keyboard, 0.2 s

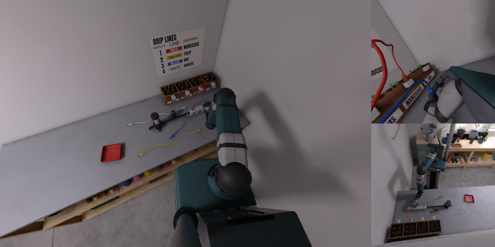R 167 817 709, -53 25 81, 82 -8 57, 2, tips 19 34 106, 18 58 107, 7 45 62. Base. Camera 1742, 0 85 52, 100 0 0

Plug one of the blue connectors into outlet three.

> f2 x2 thumb 2 9 -6 index 3 -8 -6 middle 0 -1 1
